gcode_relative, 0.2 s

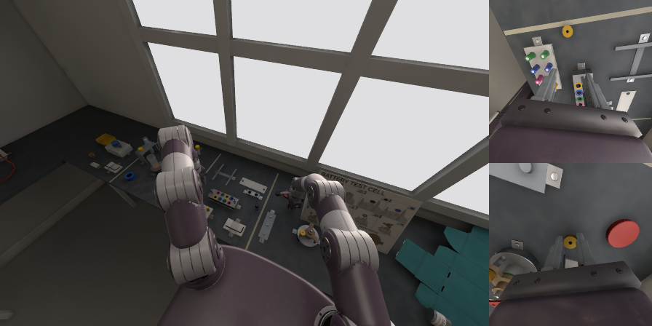R 525 -11 34, 0 -1 -100, 88 47 -1, 25. L 390 484 129, -1 -1 -100, 95 -31 -1, 50. Base. Camera 15 36 913, 60 28 -75, 42 -91 0

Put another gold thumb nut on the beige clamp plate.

T1 G91 G1 X-1.2 Y-1.6 Z26.6 A0.1 B0.3 C16.5 S16.2
